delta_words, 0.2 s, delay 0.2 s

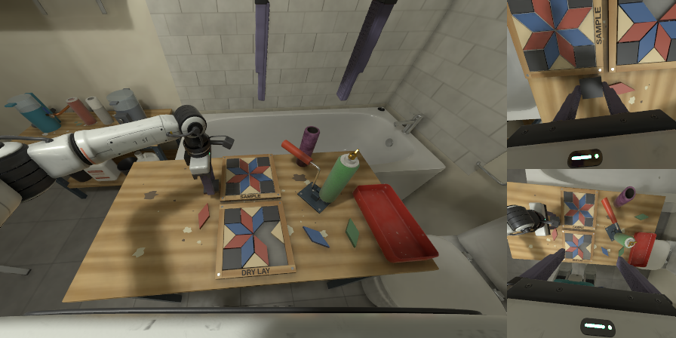R 83 134 285, 0 100 0, 100 0 0, 128. L -151 493 343, -1 100 0, 14 1 -99, 53. Base. Head 0 50. Camera 563, 0 77 64, 100 0 0

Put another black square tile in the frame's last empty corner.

R right 0 L right 70 down 4 near 68 cw 1 tipright 1 close 5 E500499
